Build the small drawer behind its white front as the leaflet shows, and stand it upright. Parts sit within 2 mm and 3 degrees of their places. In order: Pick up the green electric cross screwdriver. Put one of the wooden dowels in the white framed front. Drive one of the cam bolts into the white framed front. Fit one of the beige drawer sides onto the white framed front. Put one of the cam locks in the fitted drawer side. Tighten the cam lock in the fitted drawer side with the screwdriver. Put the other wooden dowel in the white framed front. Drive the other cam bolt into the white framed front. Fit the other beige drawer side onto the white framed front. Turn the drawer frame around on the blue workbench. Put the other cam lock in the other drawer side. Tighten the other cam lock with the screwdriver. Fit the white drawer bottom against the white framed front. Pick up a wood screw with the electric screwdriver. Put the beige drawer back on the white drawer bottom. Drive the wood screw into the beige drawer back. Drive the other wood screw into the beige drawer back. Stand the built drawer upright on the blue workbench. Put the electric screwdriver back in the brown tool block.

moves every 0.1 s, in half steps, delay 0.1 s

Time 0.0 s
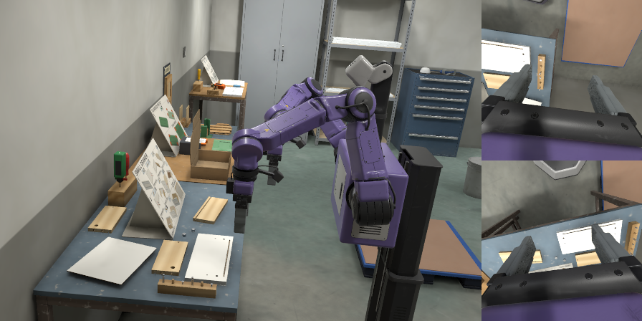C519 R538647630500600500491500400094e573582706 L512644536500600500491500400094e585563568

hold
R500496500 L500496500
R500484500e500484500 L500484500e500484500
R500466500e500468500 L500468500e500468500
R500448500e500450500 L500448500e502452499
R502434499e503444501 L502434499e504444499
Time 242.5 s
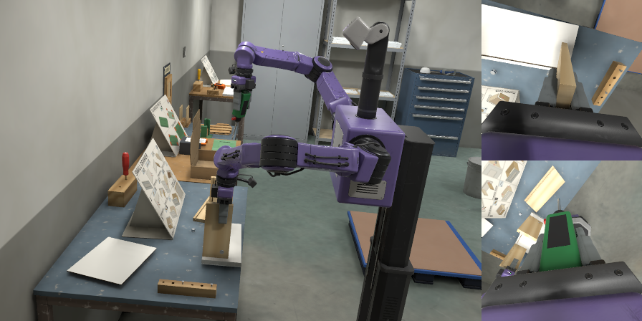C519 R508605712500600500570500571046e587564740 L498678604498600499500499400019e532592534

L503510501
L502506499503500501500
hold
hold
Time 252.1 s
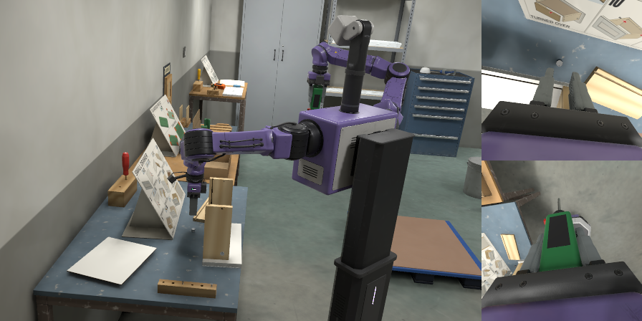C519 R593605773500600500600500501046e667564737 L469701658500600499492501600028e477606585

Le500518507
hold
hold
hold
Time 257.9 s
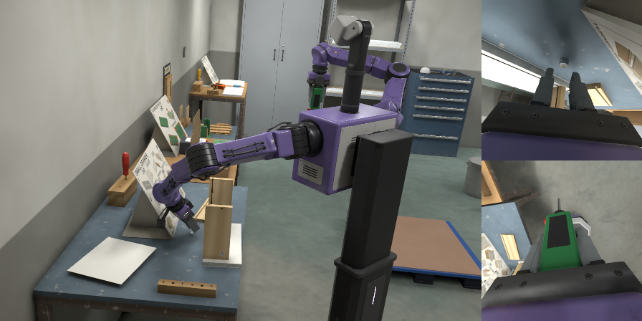C519 R593605773500600500600500501046e667564737 L471711652546582535440500580029e481614577

L500520500
L499512498
hold
hold
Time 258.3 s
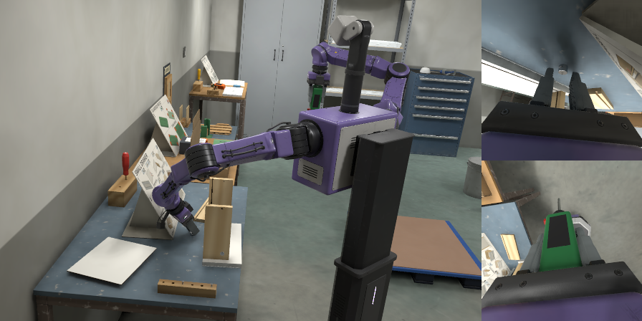C519 R592605773500600500600500501046e667564737 L471714652546582534441500581029e480616578

hold
L500500500500500500472
hold
hold
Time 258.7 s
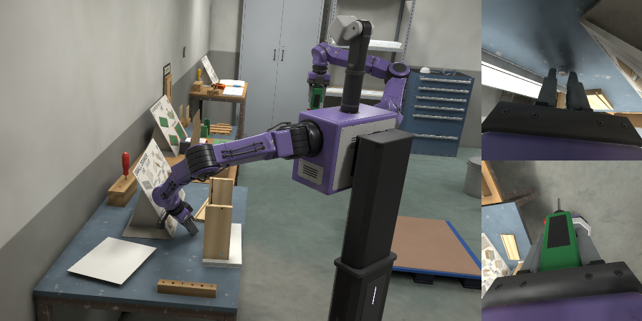C519 R593605773500600500600500501046e667564737 L471715652546582534441500581012e480616579

L502500499
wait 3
L498472501498500501500
L499448506496498501500
L497438521485494503500
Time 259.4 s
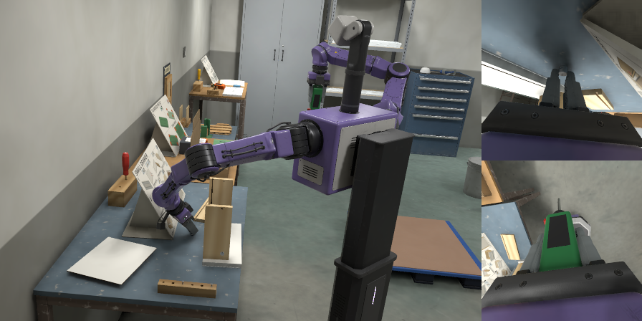C519 R593605773500600500600500501046e667565737 L471714651546582534441500581013e480615578

L498450537471490503500
L497466550460486505500
L494478557454486506500
L493484559452484507500e481500584
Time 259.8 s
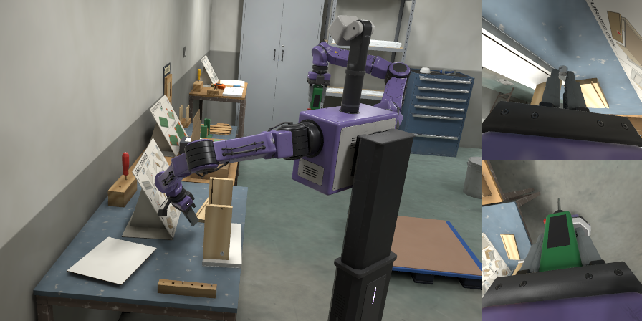C519 R593605773500600500600500501046e667564737 L470705656544586526437509577013e479612580

L495486558452484507500e483500595
L498488556452484507500
L500488555453484509500
L503490553454484511500
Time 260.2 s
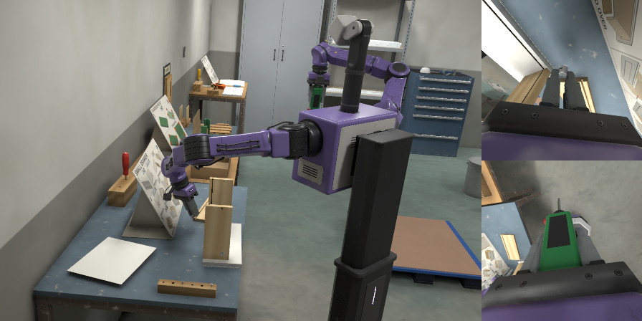C519 R592605773500600500600500501046e667564737 L469703665539592505430526567013e476612594

L509492549456484512500
L517496544455484515500
L521498539456484517500
L526500536457484519500
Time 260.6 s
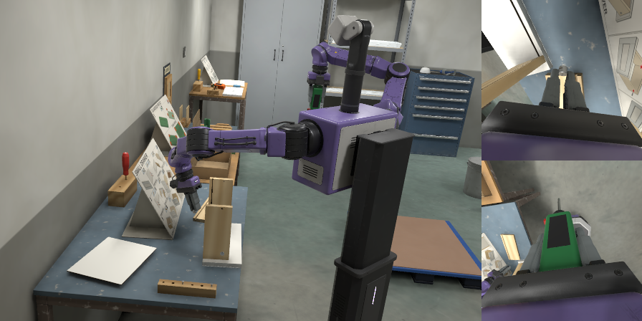C519 R593605773500600500600500501046e667564737 L470702674534593485423536552013e477611612

L529502533458484520500
L531504530457484521500
L536504526458484523500
L540506521459486525500
